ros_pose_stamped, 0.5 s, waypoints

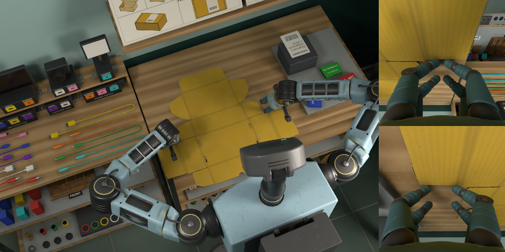R 482 -247 841, 35 -2 -94, 5 100 0, 38, tips 18 -28 131, 19 26 130, -19 28 131, -19 -27 131. L 503 185 842, 35 -2 -94, 5 100 0, 6, tips 18 11 131, 19 -11 131, -19 -11 131, -19 10 131. Base. Camera -340 291 2504, 46 -11 -88, -37 -93 -8
right_pose: {position: {x: 0.4815, y: -0.2474, z: 0.8413}, orientation: {x: 0.026, y: 0.984, z: -0.005, w: 0.177}}
right_gripper: {position: 0.0378}
right_thumb: {thumb_x: 0.0183, thumb_y: -0.0277, thumb_z: 0.1308}
right_index: {index_x: 0.0186, index_y: 0.0263, index_z: 0.1304}
right_middle: {middle_x: -0.0186, middle_y: 0.0275, middle_z: 0.1310}
right_ring: {ring_x: -0.0186, ring_y: -0.0273, ring_z: 0.1313}
left_pose: {position: {x: 0.5028, y: 0.1845, z: 0.8419}, orientation: {x: 0.027, y: 0.984, z: -0.003, w: 0.176}}
left_gripper: {position: 0.0060}
left_thumb: {thumb_x: 0.0184, thumb_y: 0.0113, thumb_z: 0.1311}
left_index: {index_x: 0.0186, index_y: -0.0109, index_z: 0.1309}
left_middle: {middle_x: -0.0186, middle_y: -0.0107, middle_z: 0.1311}
left_ring: {ring_x: -0.0186, ring_y: 0.0103, ring_z: 0.1312}
base: {forward: 0.0000, left: 0.0000, turn_left: 0.000}

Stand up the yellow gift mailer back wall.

right_pose: {position: {x: 0.4806, y: -0.2475, z: 0.8666}, orientation: {x: 0.027, y: 0.984, z: -0.004, w: 0.175}}
right_gripper: {position: 0.0405}
right_thumb: {thumb_x: 0.0190, thumb_y: -0.0274, thumb_z: 0.1310}
right_index: {index_x: 0.0186, index_y: 0.0279, index_z: 0.1312}
right_middle: {middle_x: -0.0186, middle_y: 0.0280, middle_z: 0.1312}
right_ring: {ring_x: -0.0186, ring_y: -0.0277, ring_z: 0.1314}
left_pose: {position: {x: 0.5025, y: 0.1841, z: 0.8671}, orientation: {x: 0.028, y: 0.984, z: -0.004, w: 0.175}}
left_gripper: {position: 0.0077}
left_thumb: {thumb_x: 0.0186, thumb_y: 0.0113, thumb_z: 0.1317}
left_index: {index_x: 0.0186, index_y: -0.0113, index_z: 0.1314}
left_middle: {middle_x: -0.0186, middle_y: -0.0107, middle_z: 0.1314}
left_ring: {ring_x: -0.0186, ring_y: 0.0107, ring_z: 0.1314}
